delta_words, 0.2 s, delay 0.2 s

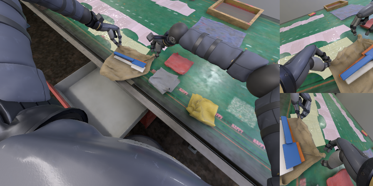R 85 465 502, -13 99 0, -21 -3 98, 36, tips 15 22 125, 24 72 125, 6 72 125, -10 40 66, -21 39 60. L -126 466 582, 28 93 -25, -64 -1 -77, 0, tips 15 -39 125, 25 -48 125, 8 -50 126, -10 -43 56, -22 -42 51. Base. Head 22 62. Camera 1348, 0 88 47, 100 0 0

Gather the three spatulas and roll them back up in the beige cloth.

R left 3 down 16 tipright 1 close 1t500500500i500500500m500500500r500500500l500500500 L right 0t502478491i495510495m497511494r500500500l501501501
